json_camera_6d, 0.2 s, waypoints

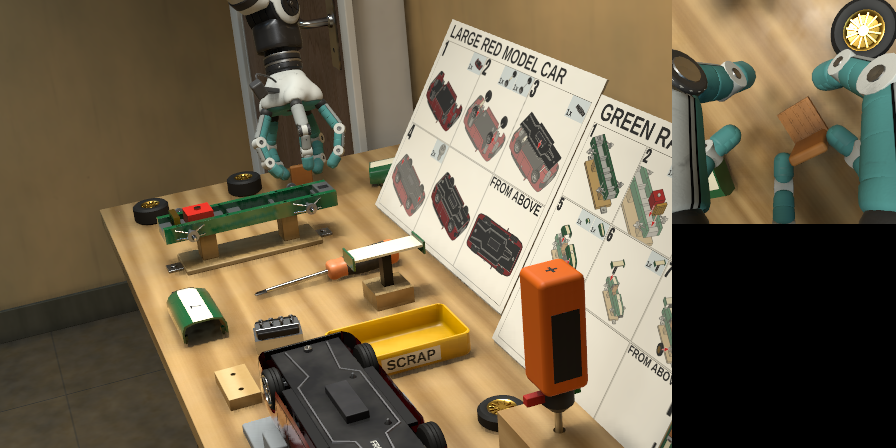R -51 -92 1752, 20 98 -4, -17 8 98, 74, tips 0 -46 146, 43 -14 146, 26 36 146, -26 36 146, -43 -14 146. Base. Camera 628, -11 -92 -38
{"arm": {"position": [-0.051, -0.092, 1.752], "rotation": [-0.965, 0.188, -0.181, -0.170, 0.075, 0.983], "gripper": 0.074, "thumb": [0.000, -0.046, 0.146], "index": [0.043, -0.014, 0.146], "middle": [0.026, 0.036, 0.146], "ring": [-0.026, 0.036, 0.146], "little": [-0.043, -0.014, 0.146]}, "base": [0.000, 0.000, 0.000]}

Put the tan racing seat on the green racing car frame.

{"arm": {"position": [-0.051, -0.091, 1.755], "rotation": [-0.965, 0.188, -0.182, -0.171, 0.075, 0.983], "gripper": 0.067, "thumb": [0.000, -0.042, 0.147], "index": [0.039, -0.013, 0.146], "middle": [0.024, 0.033, 0.146], "ring": [-0.024, 0.033, 0.147], "little": [-0.039, -0.012, 0.146]}, "base": [0.000, 0.000, 0.000]}
